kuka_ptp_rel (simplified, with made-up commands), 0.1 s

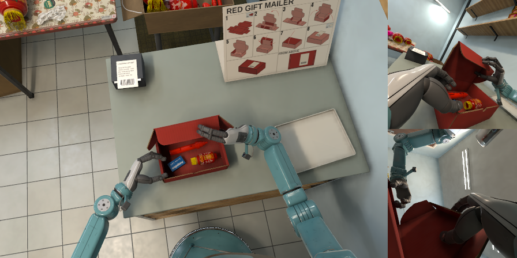R joints 30 9 -14 65 130 -71 -135, 537 -41 965, 54 83 -16, -35 39 85, 57, tips 16 15 124, 21 86 125, 3 88 125. L joints 12 41 -33 96 132 -24 -25, 454 118 885, 1 -96 -29, -99 3 -14, 39, tips 12 -20 125, 21 -73 126, 2 -75 126. Torso joints 324. Base. Camera 235 53 1952, 30 -6 -95, -18 -98 0

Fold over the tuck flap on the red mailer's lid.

R: PTP_REL {A1 0.10, A2 0.22, A3 -0.05, A4 0.12, A5 -0.01, A6 -0.26, A7 0.14}
R: GRIP(53.4)
L: GRIP(38.4)
L: SET_thumb({thumb_x 1.4, thumb_y 0.7, thumb_z 0.0})
